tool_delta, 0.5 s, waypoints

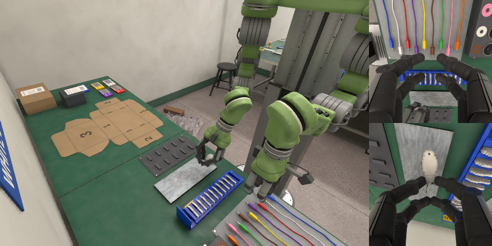R 89 551 522, -37 92 -15, 75 19 -63, 10, tips 19 -13 146, 18 13 146, -18 6 144, -18 -7 144. L 223 472 337, 0 100 0, -75 0 -66, 18, tips 19 17 146, 18 -17 147, -18 -17 147, -18 17 146. Base. Camera 636, 1 59 81, 100 -2 0

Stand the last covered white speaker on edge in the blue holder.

R461550496514443411490t500508497i500487495m500496498r500504498 L457502489499499500501t500499500i500500500m500500500r500500500 B500500500
